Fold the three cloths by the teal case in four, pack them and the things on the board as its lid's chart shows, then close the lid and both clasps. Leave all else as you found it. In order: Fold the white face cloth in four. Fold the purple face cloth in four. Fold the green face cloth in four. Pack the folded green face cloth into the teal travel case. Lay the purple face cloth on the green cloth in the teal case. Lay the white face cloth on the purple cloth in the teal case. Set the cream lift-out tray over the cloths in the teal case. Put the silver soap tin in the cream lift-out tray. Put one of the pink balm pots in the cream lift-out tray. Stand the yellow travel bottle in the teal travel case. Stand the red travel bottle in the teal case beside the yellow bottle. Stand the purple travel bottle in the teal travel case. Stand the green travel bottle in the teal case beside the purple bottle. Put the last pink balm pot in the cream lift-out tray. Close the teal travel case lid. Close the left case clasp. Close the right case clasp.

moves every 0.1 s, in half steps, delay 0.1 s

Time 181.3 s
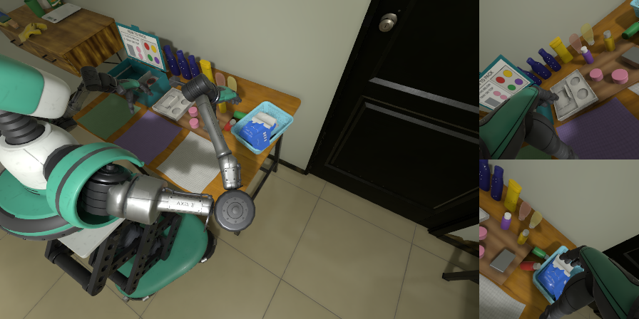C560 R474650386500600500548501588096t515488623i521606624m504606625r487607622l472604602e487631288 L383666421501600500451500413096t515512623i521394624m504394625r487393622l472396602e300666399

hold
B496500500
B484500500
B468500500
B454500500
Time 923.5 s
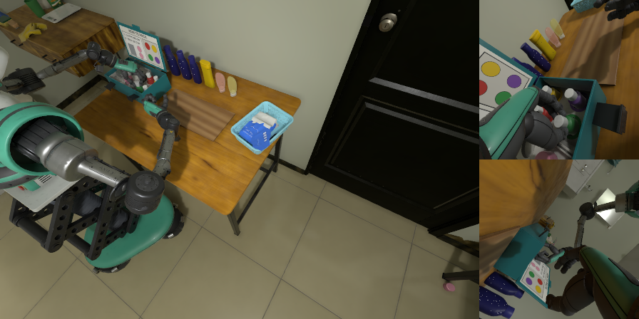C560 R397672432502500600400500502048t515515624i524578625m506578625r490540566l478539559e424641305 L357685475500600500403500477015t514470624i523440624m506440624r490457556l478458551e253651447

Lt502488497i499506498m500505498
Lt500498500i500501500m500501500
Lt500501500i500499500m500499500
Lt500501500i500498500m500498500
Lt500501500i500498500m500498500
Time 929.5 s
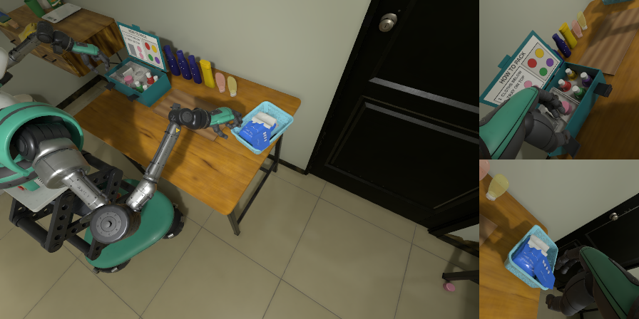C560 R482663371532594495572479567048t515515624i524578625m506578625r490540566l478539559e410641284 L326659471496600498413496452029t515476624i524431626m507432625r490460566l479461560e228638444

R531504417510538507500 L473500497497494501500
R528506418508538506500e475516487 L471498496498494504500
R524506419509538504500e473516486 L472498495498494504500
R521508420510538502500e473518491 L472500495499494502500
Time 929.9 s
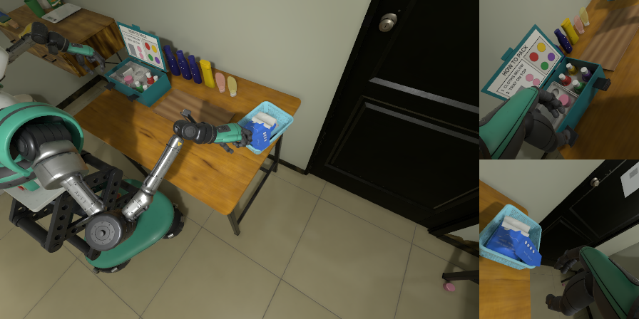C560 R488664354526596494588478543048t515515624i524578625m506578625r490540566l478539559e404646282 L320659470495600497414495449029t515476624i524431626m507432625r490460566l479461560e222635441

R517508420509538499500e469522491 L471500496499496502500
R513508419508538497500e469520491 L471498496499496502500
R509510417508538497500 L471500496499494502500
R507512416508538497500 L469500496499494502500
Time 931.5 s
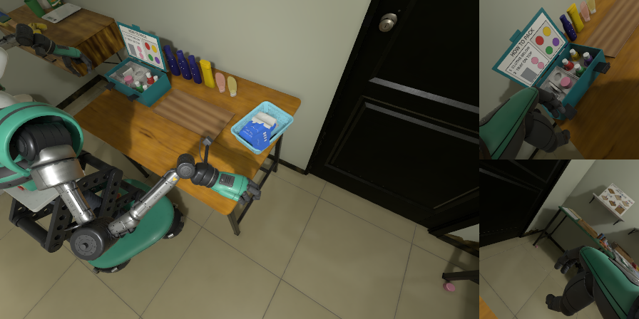C560 R493669313526596494594473477048t515515624i524578625m506578625r490540566l478539559e388657279 L305659468493600495419491441029t515476624i524431626m507432625r490460566l479461560e209624432

B489485500
B482476500
B477469499
B474465499
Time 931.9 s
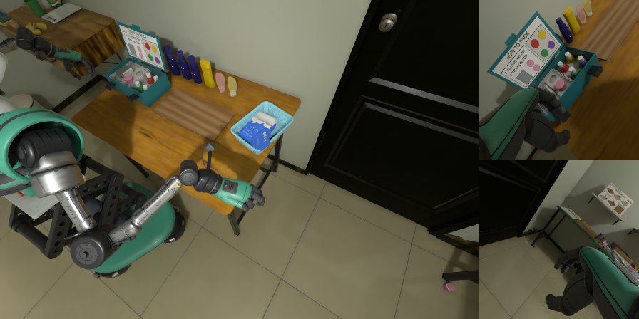C560 R496669305526596493594473477048t515515624i524578625m506578625r490540566l478539559e391657273 L309659461493600495419491441029t515476624i524431626m507432625r490460566l479461560e212624426

B472462499
B472460500
B472461500
L501498498 B474464500
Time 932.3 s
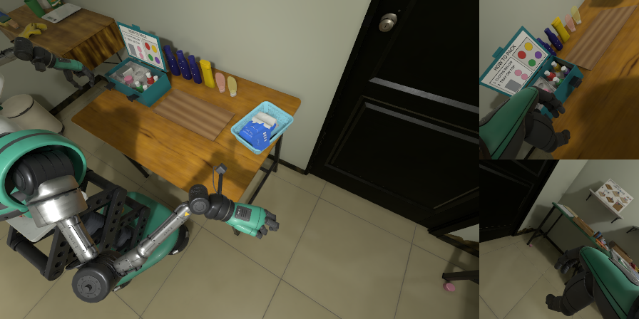C560 R505669287526596494594473477048t515515624i524578625m506578625r490540566l478539559e399657255 L318659442493600495419491442029t515476624i524431626m507432625r490460566l479461560e220624409

B476468499
B481474499
B486481500
B492489500
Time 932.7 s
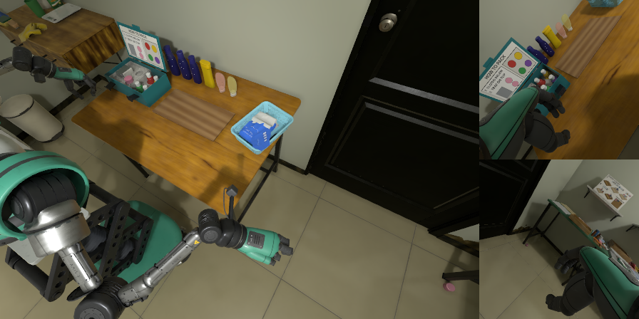C560 R512669272526596494594474476048t515515624i524578625m506578625r490540566l478539559e406657240 L325658428493600496419491442029t515476624i524431626m507432625r490460566l479461560e228624394

B497495500
B500495500
B500490500
B500482500
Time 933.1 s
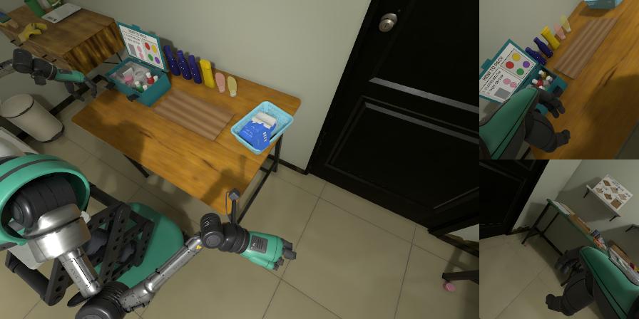C560 R513669270526596493593473477048t515515624i524578625m506578625r490540566l478539559e408657236 L326659426493600495419491442029t515476624i524431626m507432625r490460566l479461560e230624390

B500475500
B500469501
B500464501
B500459501
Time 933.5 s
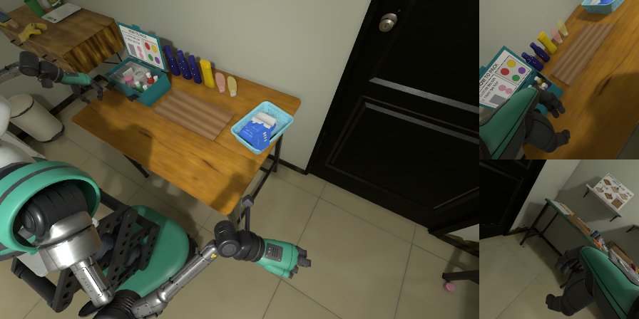C560 R525669264526596494594473477048t515515624i524578625m506578625r490540566l478539559e420657230 L338659420493600495419491442029t515476624i524431626m507432625r490460566l479461560e241623384

B500454500
B500450500
B500446500
B500443501
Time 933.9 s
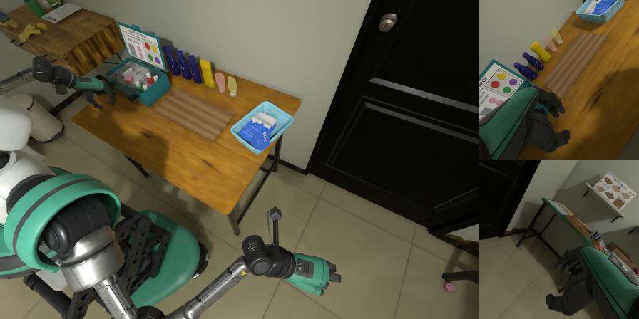C560 R540669256526596494594473477048t515515624i524578625m506578625r490540566l478539559e433657223 L353659411493600495419491441029t515476624i524431626m507432625r490460566l479461560e254623377

B500440501
B500438501
B500436501
B500436501
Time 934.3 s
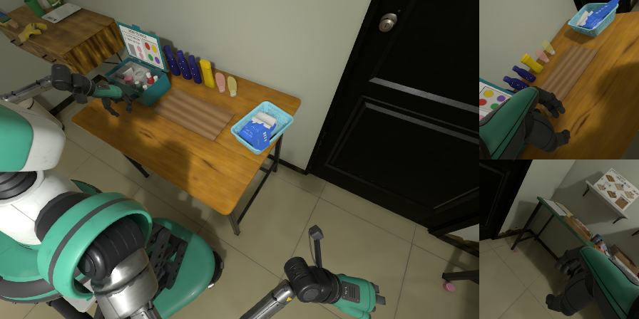C560 R562669244526596494594473477048t515515624i524578625m506578625r490540566l478539559e455657212 L375659399493600495420491441029t515476624i524431626m507432625r490460566l479461560e276624365

B500435500
B500436500
B500437501
B500440501
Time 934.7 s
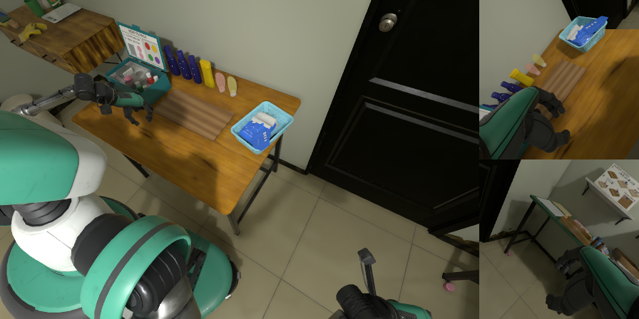C560 R589669230526596494594474477048t515515624i524578625m506578625r490540566l478539559e485657196 L401659385493600495420491441029t515476624i524431626m507432625r490460566l479461560e305624349

B500442501
B500445500
B500448500
B500453500
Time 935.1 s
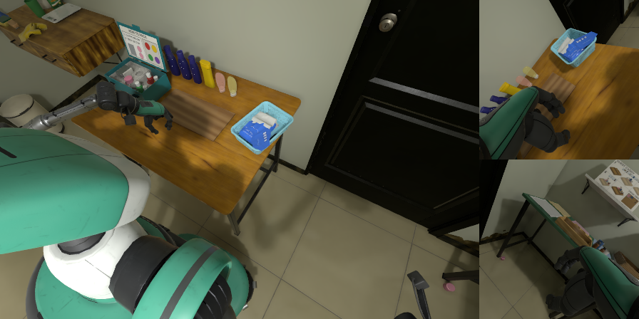C560 R607669221526596494594473477048t515515624i524578625m506578625r490540566l478539559e501657188 L419659375493600495420491441029t515476624i524431626m507432625r490460566l479461560e320624340

B500457501
B500463501
B500468501
B500474500
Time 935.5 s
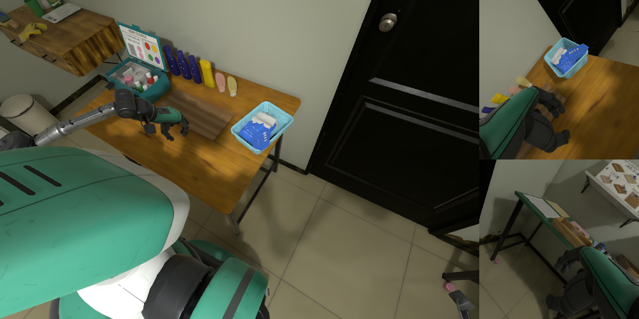C560 R623669213526596494594474478048t515515624i524578625m506578625r490540566l478539559e517657179 L434659367493600495420491441029t515476624i524431626m507432625r490460566l479461560e336624331

B500480500
B500487500
B500493500
hold
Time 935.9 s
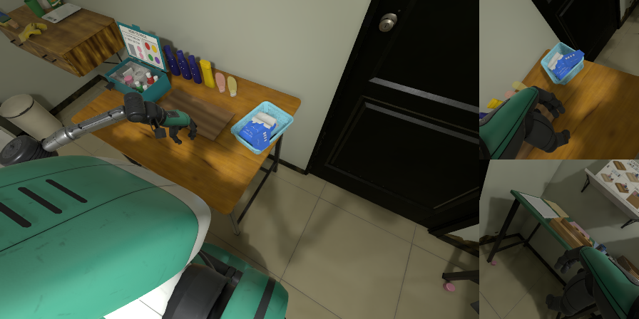C560 R630670209526596494594474478048t515515624i524578625m506578625r490540566l478539559e525657175 L441659363492600495420491441029t515476624i524431626m507432625r490460566l479461560e344624327

hold
hold
hold
hold
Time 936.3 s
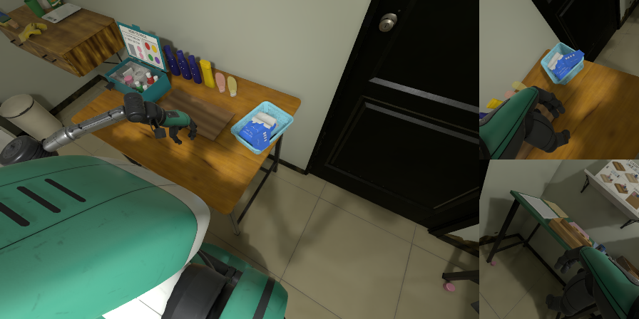C560 R629669209526596494594473478048t515515624i524578625m506578625r490540566l478539559e525657175 L441659363493600495420491441029t515476624i524431626m507432625r490460566l479461560e345624327

R498520504498496504500
R497542507498492506500
R493566512496488509500
R491582516495486513500
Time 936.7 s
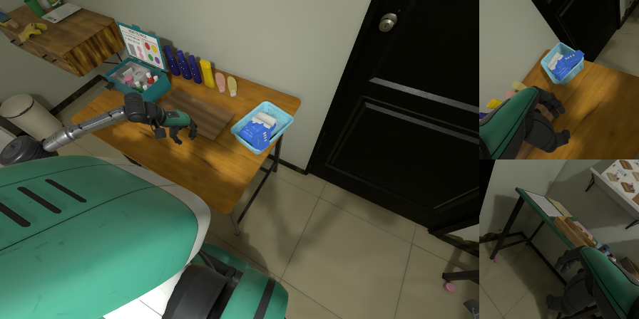C560 R629675210524597494595476481048t515515624i524578625m506578625r490540566l478539559e524657175 L441659363493600495420491441029t515476624i524431626m507432625r490460566l479461560e345624327

R489592517494484515500e493500497
R486594518494484515500e493500497
R481590518494484515500e494502498
R478588521495484513500e497504501
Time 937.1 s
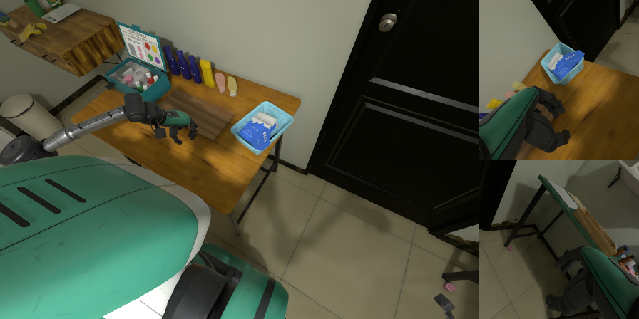C560 R626694214514599491599486493048t515515624i524578625m506578625r490540566l478539559e523658175 L441659363493600495420491441029t515476624i524431626m507432625r490460566l479461560e345623327

R476588520494482515500
R474586520494482515500
R472584519495484513500
R472584519495484513500
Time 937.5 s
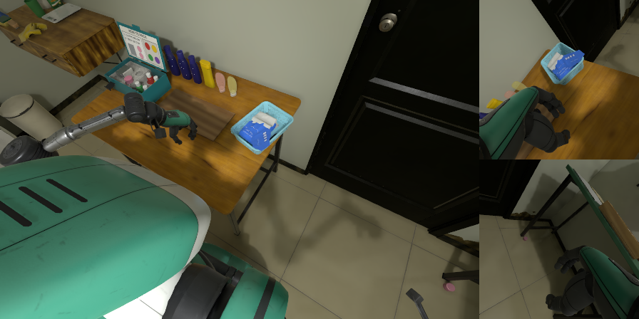C560 R620712218505599488600496506048t515515624i524578625m506578625r490540566l478539559e523659175 L441659363493600495420491441029t515476624i524431626m507432625r490460566l479461560e345624327

R468582519495482511500
R465580520499480508500
R458580521499480508500
R456578522499480508500e494506504
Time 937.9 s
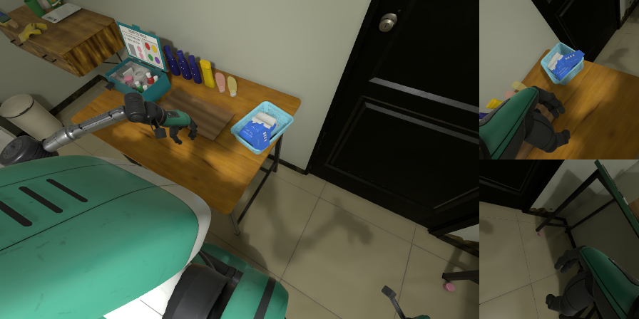C560 R613730222499599485598504519048t515515624i524578625m506578625r490540566l478539559e522661177 L441659363493600495420491441029t515476624i524431626m507432625r490460566l479461560e345624327

R451578523497480507500e494506504
R449578522497480507500
R446576525497480507500
R443574526499480508500
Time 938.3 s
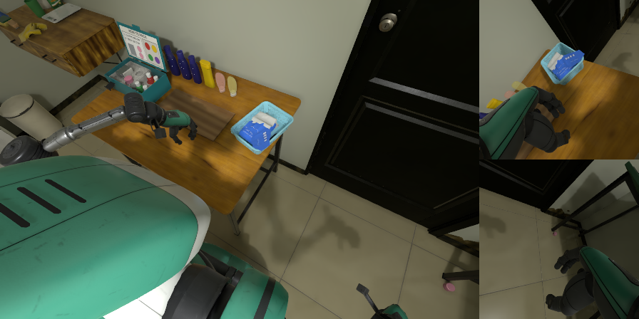C560 R601748227495598482593511535048t515515624i524578625m506578625r490540566l478539559e520663179 L441659363493600495420491441029t515476624i524431626m507432625r490460566l479461560e345623327

R443572526499480506500
R442572525499480506500
R442570525499480508500
R442568525497480507500
